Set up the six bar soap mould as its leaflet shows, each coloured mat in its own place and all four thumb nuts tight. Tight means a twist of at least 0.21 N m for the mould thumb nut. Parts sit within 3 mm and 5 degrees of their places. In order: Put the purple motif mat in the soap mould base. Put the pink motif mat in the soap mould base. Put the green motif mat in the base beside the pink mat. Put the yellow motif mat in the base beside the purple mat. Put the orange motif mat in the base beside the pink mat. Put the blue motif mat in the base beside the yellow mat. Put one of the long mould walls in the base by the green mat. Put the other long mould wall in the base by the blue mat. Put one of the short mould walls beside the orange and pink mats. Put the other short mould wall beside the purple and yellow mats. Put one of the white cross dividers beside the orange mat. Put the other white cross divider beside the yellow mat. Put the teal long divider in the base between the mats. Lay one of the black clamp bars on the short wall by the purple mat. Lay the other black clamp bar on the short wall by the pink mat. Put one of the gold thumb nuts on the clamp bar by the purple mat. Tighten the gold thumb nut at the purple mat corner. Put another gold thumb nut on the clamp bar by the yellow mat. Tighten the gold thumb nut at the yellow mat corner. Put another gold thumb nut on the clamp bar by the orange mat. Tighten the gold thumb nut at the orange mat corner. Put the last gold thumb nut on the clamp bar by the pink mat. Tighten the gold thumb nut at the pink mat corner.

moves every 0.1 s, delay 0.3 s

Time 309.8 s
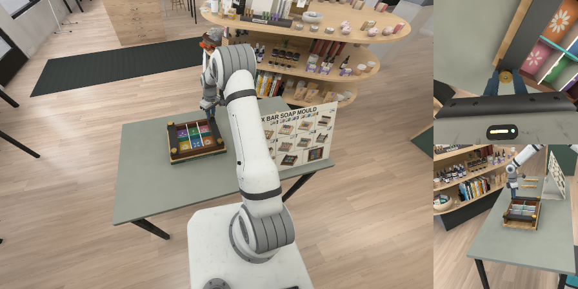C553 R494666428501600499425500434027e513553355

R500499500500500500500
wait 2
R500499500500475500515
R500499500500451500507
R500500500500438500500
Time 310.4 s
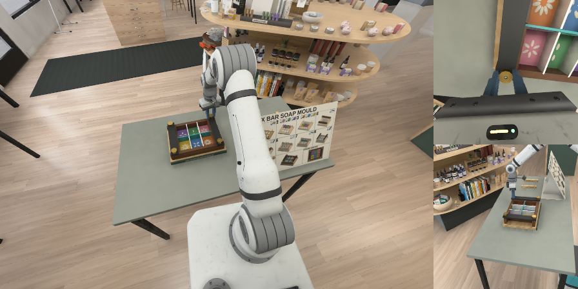C553 R494666428500600499412500452027e514553355

R500500499500437500500
R500500499500437500500
R500499500500438500500
R500500500500438500500
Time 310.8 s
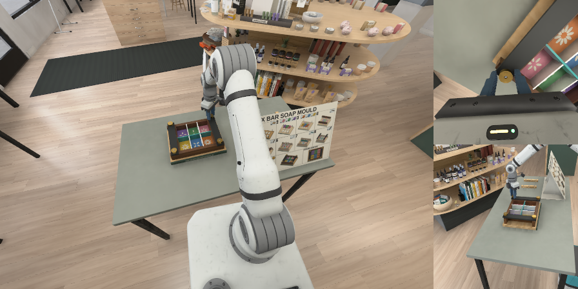C553 R494666428500600499460500408034e514553355

R500500500500437500500
R500500499500437500500
R500499500500437500500
R500500500500437500500
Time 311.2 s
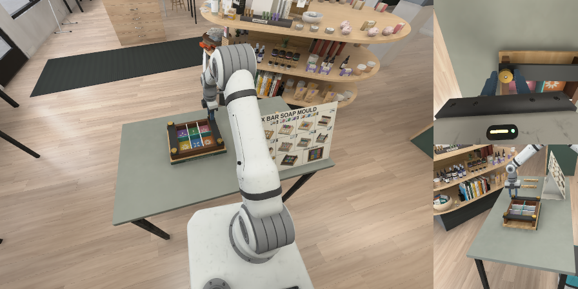C553 R494666428500600500546500411034e514553355

R500500500500438500500
R500500499500438500500
R500499499500437499500
R500500500500437499500
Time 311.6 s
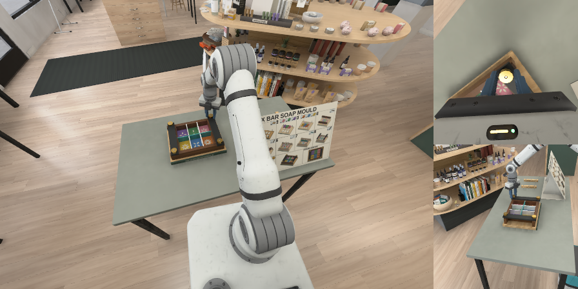C553 R494666428500600500598500481034e514553355

R500500500500437500500
R501500500500437500500
R501499500500438500500
R500499500500438500500
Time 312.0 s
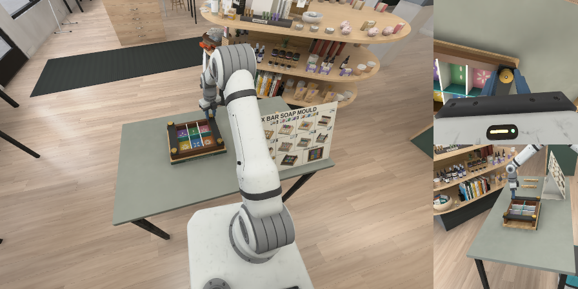C553 R494666428500600500576500565034e513553355

R500500500500437500500
R500500500500437500500
R500500500500437500500
R500500500500437500500
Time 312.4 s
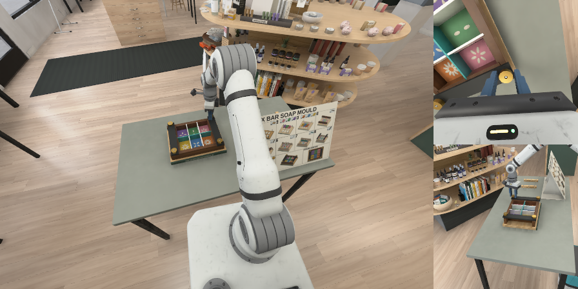C553 R494666428500600499498501600034e514553355

R500500499501446500486
R500499499501487500500
R500499500500532500500
R500499500500558500500
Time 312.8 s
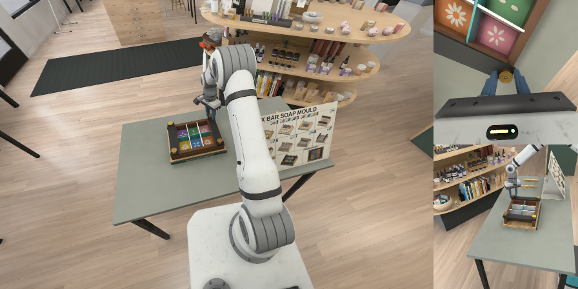C553 R494666428500600499421501561034e514553355

R500499500500563500500
R500499500500563500500
R500499500500563500490
R500499499500563500500
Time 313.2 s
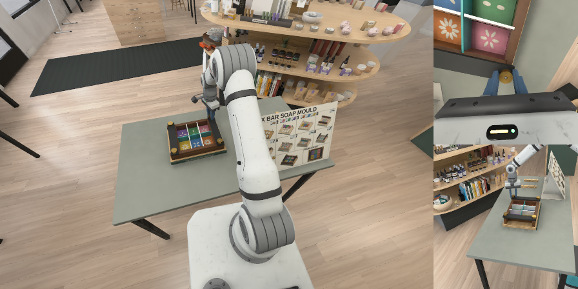C553 R494666428500600500444500583027e514553355

R500499499500563500500
R500499499500563500500
R500499499500563500500
R500499499500563500500
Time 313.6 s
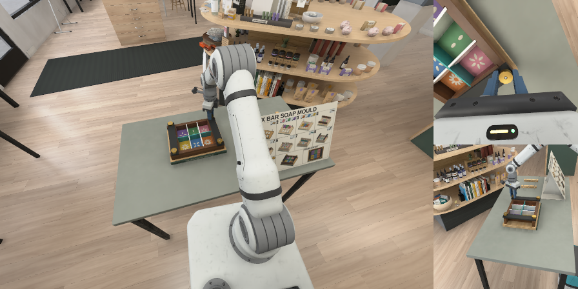C553 R494666428500600500530500595027e513553355

R500499499500563500500
R500499499500563500500
R500499499500563500500
R500499499501563500500
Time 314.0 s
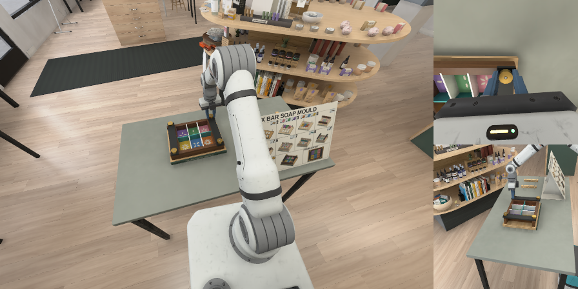C553 R494666428501600499593500536027e513553355

R500500499501563500500
R499500499500563500500
R499500499500563501500
R499500499500563501500
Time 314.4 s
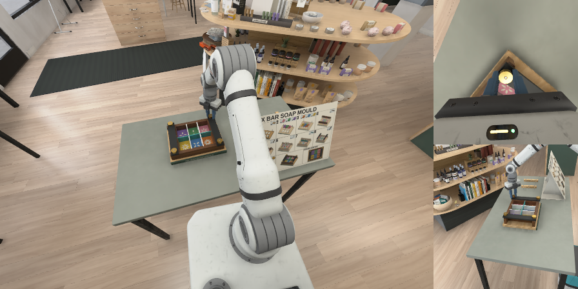C553 R494666428501600500580499440027e513553355

R499500499500563501500
R499500499500563500500
R499500499500563500500
R499500500500563500500
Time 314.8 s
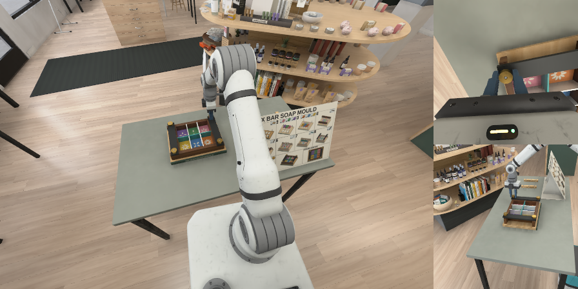C553 R494666428500600499503499400027e513553355

R499500500500559500500
R499500500501538500500
R499500500501515500500
hold
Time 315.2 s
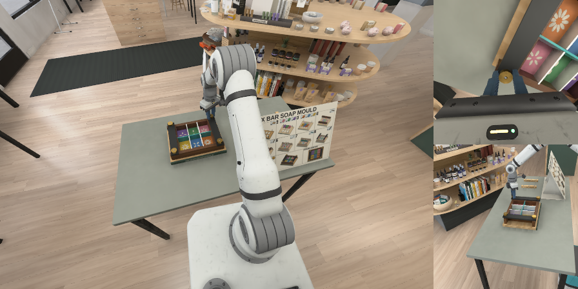C553 R494666428500600499424500435027e513553355

hold
R500500500500476500514
R500500500500453500507
R499500500500442500500
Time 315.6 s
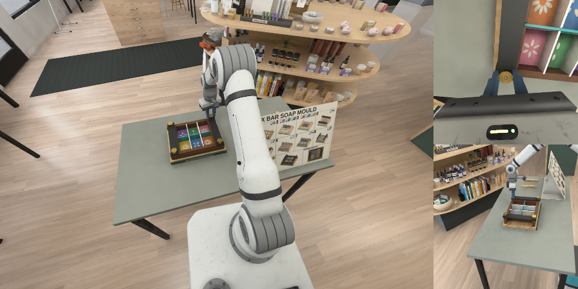C553 R494666428500600500411500454027e513553355

R499500500500441500500
R500499500500441500500
R501499500500442500500
R501500499500442500500
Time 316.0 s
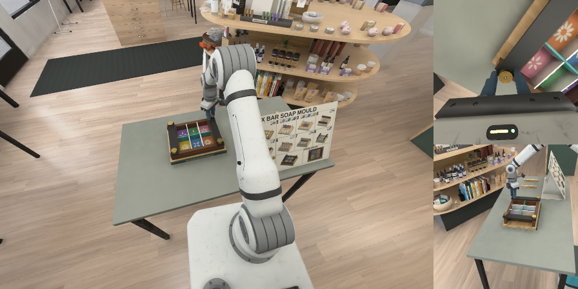C553 R494666428500600500446500416034e513553355

R500500499500441500500
R500500500500441500500
R500499500500442500500
R500500500500442500500
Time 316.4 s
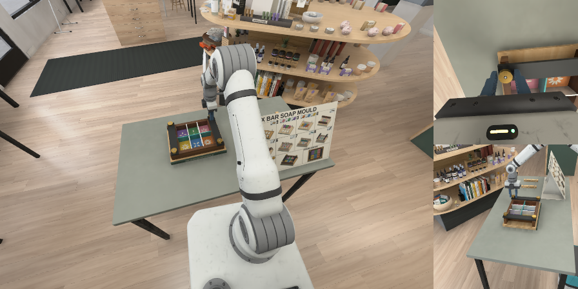C553 R494666427500600500536500407034e514553355

R500500500500441500500
R500500500500441500500
R500500500500442499500
R500499500500442499500
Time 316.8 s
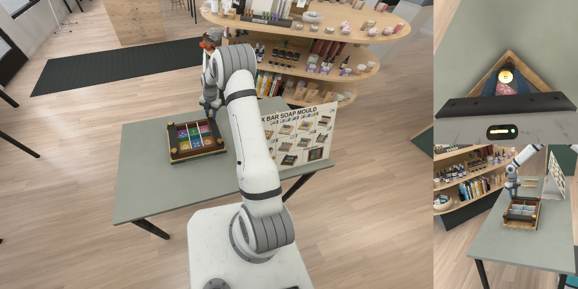C553 R494666428500600500593500464034e514553355

R500499499500441500500
R500500499500441500500
R500500500500442500500
R500500500500442500500
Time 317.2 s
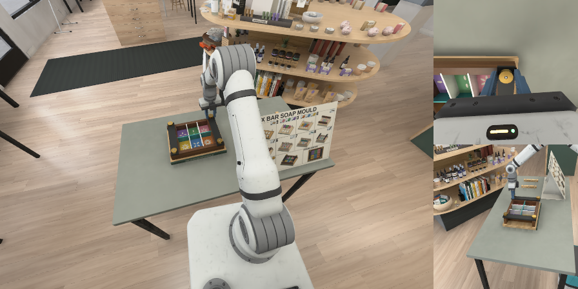C553 R494666428501600499593500536034e513553355

R500500500500441500500
R501499500500441500500
R500499500500441500500
R500500500500442500500
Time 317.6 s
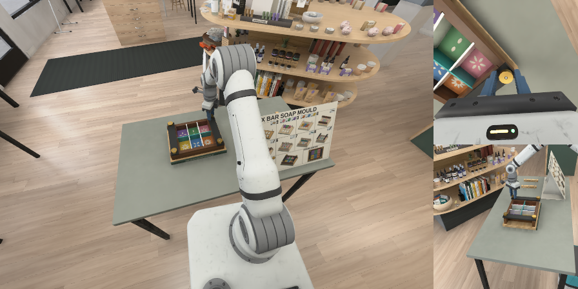C553 R494666428500600499536501593034e514553355

R500500500500442500500
R500500500500441500500
R500500500500441500500
R500500499500442500500
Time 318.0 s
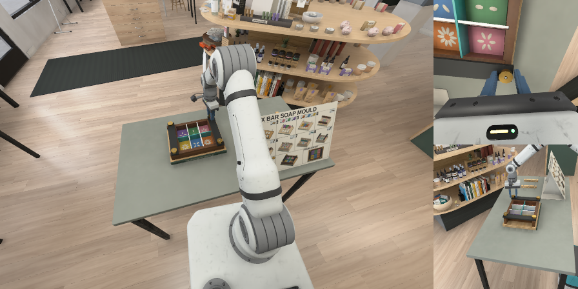C553 R494666428500600499455501589034e514553355

R500499499500450500482
R500499500501489500500
R500500500501532500500
R500500500500556500500
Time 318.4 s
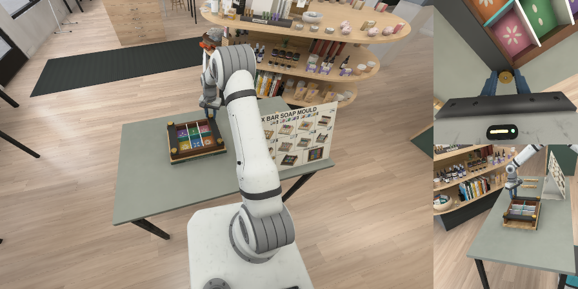C553 R494666428500600499404501527034e513553355

R500500499500561501500
R500500499500562501500
R500500500500562500500
R500500499499562500500
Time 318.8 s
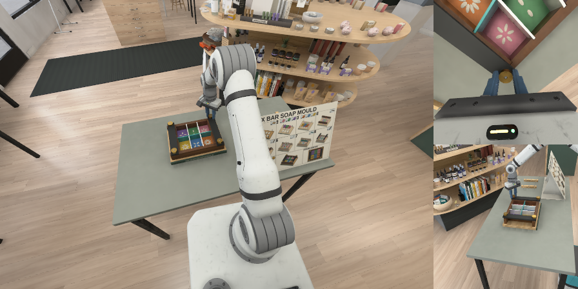C553 R494666428501600500418501557027e513553355

R500500499500561500500
R500500499500561500500
R500500499500561500500
R500500499500562500500
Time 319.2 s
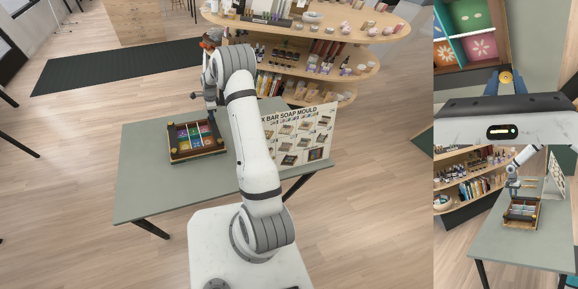C553 R494666428500600500480500598027e513553355

R500500499500562501500
R500500499500561501500
R500500499500561500500
R500500499499561500500
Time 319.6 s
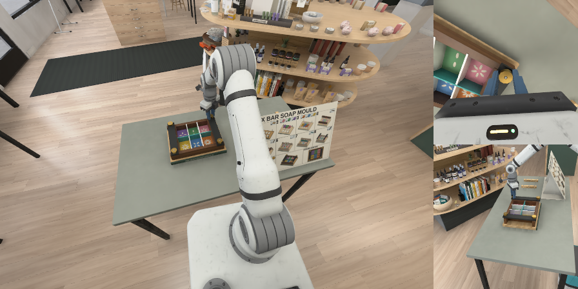C553 R494666428501600500563500578027e513553355

R500500499500562500500
R500500499500562500500
R500500499500557501500
R500500499500537501500
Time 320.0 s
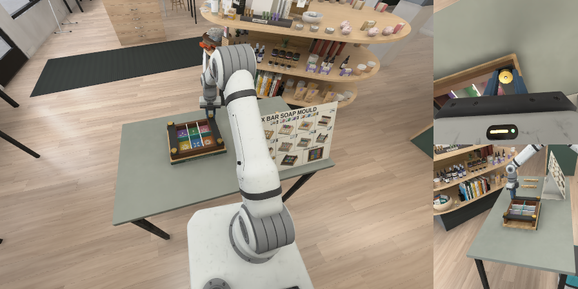C553 R494666428501600499600499491027e513553355

hold
R500500499500503500500
hold
hold
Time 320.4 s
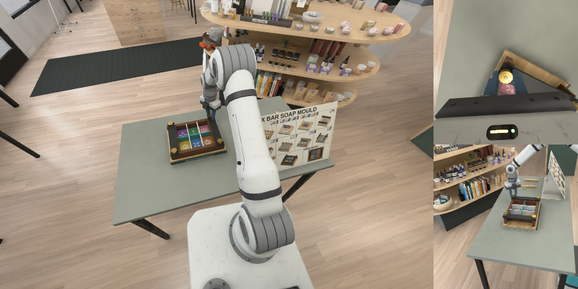C553 R494666428500600500574499432027e514553355

R500500499500508500500
R500500499500517500500
R500500499500522500500
R500500499500522500500
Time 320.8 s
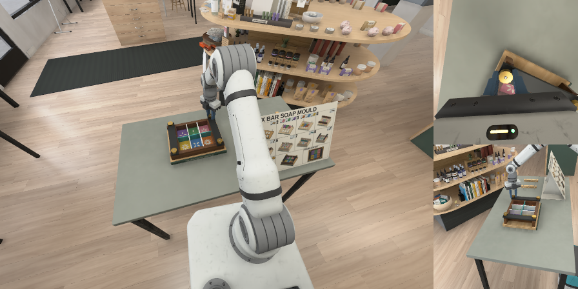C553 R494666428500600500572499431027e513553355

R500500499500522500500
R500500499500522500500
R500500499500522500500
R500500499500522500500
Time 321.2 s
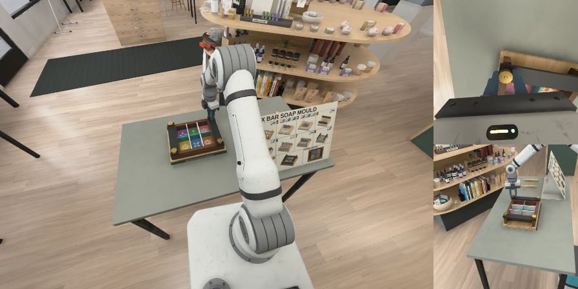C553 R494666428501600500548499412027e513553355

R500500499500522500500
R500500499500523501500
R500500499500523501500
R500500499500522500500
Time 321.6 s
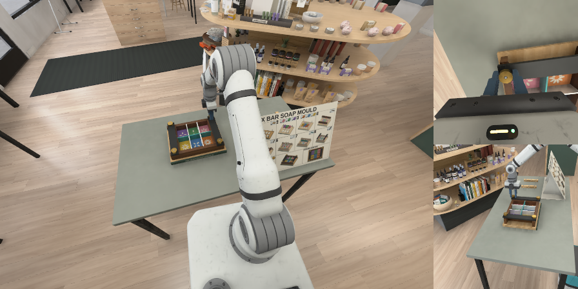C553 R494667428501600499518499402027e513553355

R500500499500522500500
R500500499500522500500
R500500499500522500500
R500500499500522500500
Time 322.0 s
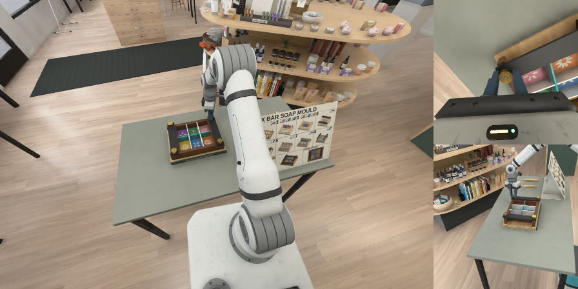C553 R494667428500600499486499401027e514553355

R500500499500523500500
R500500499500523500500
R500500499500522500500
R500500499500522500500
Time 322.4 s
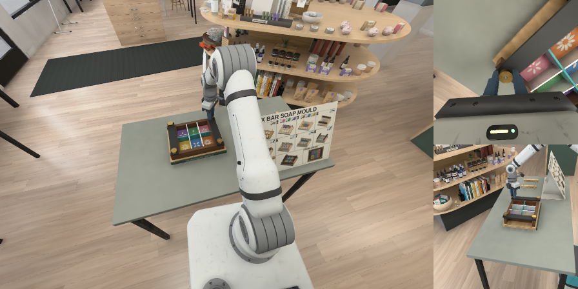C553 R494667428500600499455500410027e514553355

R500500499500522500500
R500500499500523500500
R499500500500523500500
R499500500500521500500
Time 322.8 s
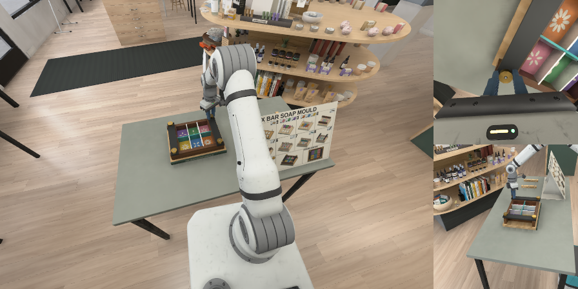C553 R494667428500600500429500429027e514553355

R500500500500513500500
hold
hold
R500500499500500500515
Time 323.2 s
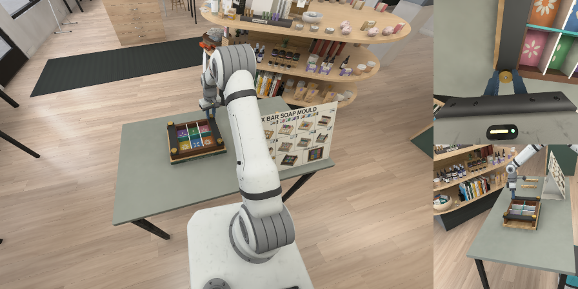C553 R494667428500600500411500453025e513553355

R500500499500500500509
hold
hold
R500499500500497500500
R500499500500478500500
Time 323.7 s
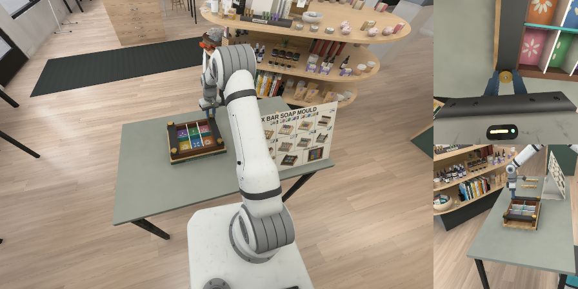C553 R494667428500600500411500455026e513553355

R500499500500457500500
R500500500500446500500
R500500500500444500500
R500500500500444500500
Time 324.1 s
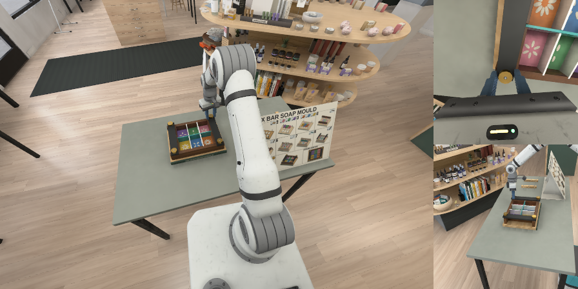C553 R494667427500600499416500445034e513553355

R500499500500443500500
R500499500500443500500
R500500500500444500500
R500500500500444500500
